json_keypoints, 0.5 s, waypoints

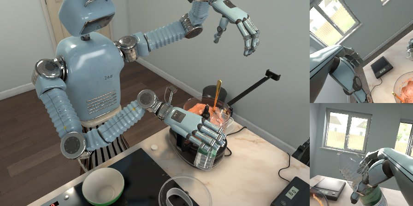R 623 131 1165, 36 52 -78, 92 -6 39, 59, tips 16 47 128, 25 122 127, 7 123 127, -11 123 123, -28 120 106. L 493 340 1387, 0 0 -100, -100 0 0, 108, tips 16 -23 126, 25 -155 127, 6 -155 127, -11 -156 122, -28 -156 103. Camera 932 -358 1712, -62 50 -60, 63 78 0
{"right": {"points": [580.1, 68.8, 1257.8, 586.8, 133.1, 1149.3, 659.7, 128.4, 1179.9], "thumb": [16.0, 46.9, 128.1], "index": [24.9, 122.1, 127.4], "middle": [6.7, 123.2, 127.4], "ring": [-11.4, 123.2, 122.5], "little": [-27.5, 119.9, 106.4]}, "left": {"points": [493.5, 340.1, 1507.1, 429.4, 340.0, 1387.2, 557.4, 339.9, 1387.0], "thumb": [16.1, -22.9, 126.4], "index": [24.9, -155.2, 127.3], "middle": [6.5, -155.1, 127.3], "ring": [-11.3, -155.8, 122.4], "little": [-27.9, -155.7, 103.1]}}

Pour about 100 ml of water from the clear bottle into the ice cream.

{"right": {"points": [543.1, 110.4, 1279.1, 574.3, 133.9, 1161.2, 629.2, 139.6, 1194.5], "thumb": [16.2, 56.1, 128.3], "index": [24.3, 111.5, 126.4], "middle": [6.7, 117.2, 126.3], "ring": [-11.2, 121.1, 122.2], "little": [-27.5, 120.3, 106.4]}, "left": {"points": [493.2, 340.3, 1507.1, 429.1, 340.2, 1387.2, 557.1, 340.1, 1387.1]}}
